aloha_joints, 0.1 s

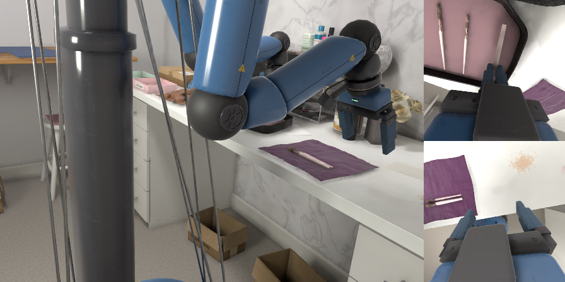R joints 2 -16 134 1 -95 -2, 398 -224 884, 38 0 -93, 0 -100 0, 94. L joints 8 20 83 0 -103 17, 553 280 817, 0 0 -100, 41 -91 0, 10. Torso joints 672. Base. Camera -302 -709 1126, 50 80 -32, 86 -51 6
[0.135, 0.349, 1.442, 0.000, -1.790, 0.288, 0.11, 0.036, -0.283, 2.332, 0.014, -1.662, -0.031, 1.00, 0.672, 0.000, 0.000, 0.000]

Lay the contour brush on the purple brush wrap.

[0.089, 0.300, 1.521, 0.000, -1.820, 0.449, 0.08, 0.036, -0.283, 2.333, 0.014, -1.662, -0.031, 1.00, 0.672, 0.000, 0.000, 0.000]
